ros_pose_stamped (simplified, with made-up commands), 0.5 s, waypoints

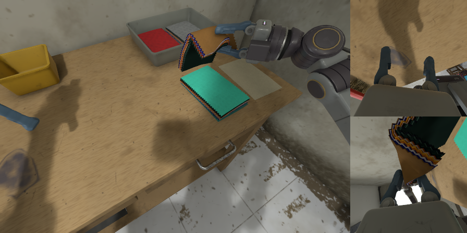R 571 -122 944, 42 90 -9, -9 -6 -99, 21. L 413 291 890, 15 -4 -99, -30 -96 0, 72. Base. Head -3 54. Camera 233 -3 1126, 58 -3 -81, -5 -100 0
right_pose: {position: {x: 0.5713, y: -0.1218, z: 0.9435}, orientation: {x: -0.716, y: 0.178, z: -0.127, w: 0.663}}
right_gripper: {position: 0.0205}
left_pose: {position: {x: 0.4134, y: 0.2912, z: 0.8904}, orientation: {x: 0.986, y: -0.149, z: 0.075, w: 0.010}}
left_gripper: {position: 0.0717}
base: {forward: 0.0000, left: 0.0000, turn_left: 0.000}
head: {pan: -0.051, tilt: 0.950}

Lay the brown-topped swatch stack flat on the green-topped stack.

right_pose: {position: {x: 0.5276, y: -0.1496, z: 0.8982}, orientation: {x: -0.757, y: 0.228, z: -0.076, w: 0.607}}
right_gripper: {position: 0.0174}
left_pose: {position: {x: 0.4127, y: 0.2907, z: 0.8901}, orientation: {x: 0.986, y: -0.149, z: 0.075, w: 0.011}}
base: {forward: -0.0001, left: 0.0000, turn_left: 0.000}
